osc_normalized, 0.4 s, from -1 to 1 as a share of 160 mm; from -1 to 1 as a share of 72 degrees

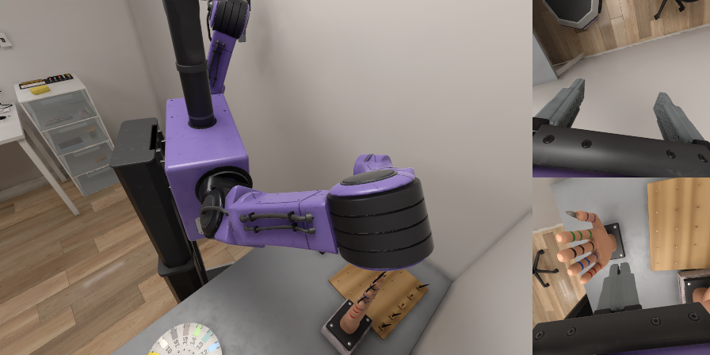R 431 -176 249, 11 20 -97, 39 -91 -15, 1. L 250 500 598, 0 0 -100, 0 100 0, 94. Base. Camera 45 -566 816, 22 72 -66, 96 -28 1

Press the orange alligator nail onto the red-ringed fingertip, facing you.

[-0.164, 0.250, 0.067, 0.012, 0.008, 0.014, 0.99, 0.000, 0.000, 0.000, 0.000, 0.000, 0.000, -1.00, 0.000, 0.000, 0.000]
